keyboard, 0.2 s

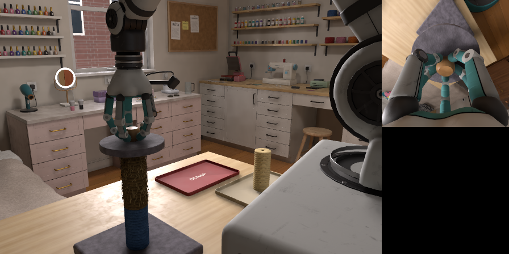R -137 195 716, 0 100 0, -80 0 -61, 30, tips 0 -22 146, 22 -7 146, 14 19 146, -14 19 146, -22 -7 146. Camera 519, 0 25 97, 100 1 0

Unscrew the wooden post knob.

> q23 x15
